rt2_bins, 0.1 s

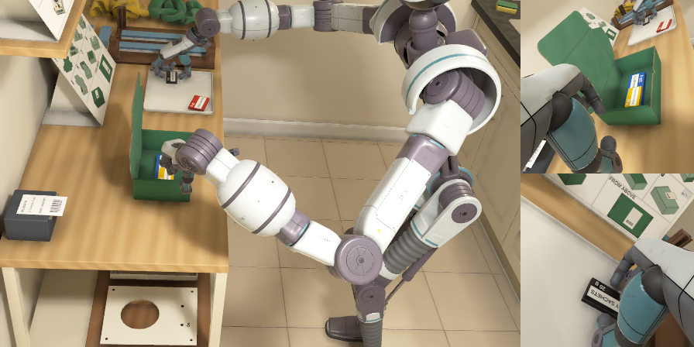R 774 -561 6, 2 0 -100, 100 3 2, 31, tips 23 23 136, 24 94 137, 8 54 93. L 736 223 153, 8 -15 -99, -48 86 -17, 23, tips 24 -28 133, 25 -89 135, 9 -54 93. Base. Camera 722 1582 1246, -12 -78 -61, -99 7 11

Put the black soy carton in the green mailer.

0 128 128 126 128 128 128 188 128 128 128 128 128 128 128 128 128 128 128 128 128 128 128 204 128 128 128 128 128 128 128 128 128 128 128 128
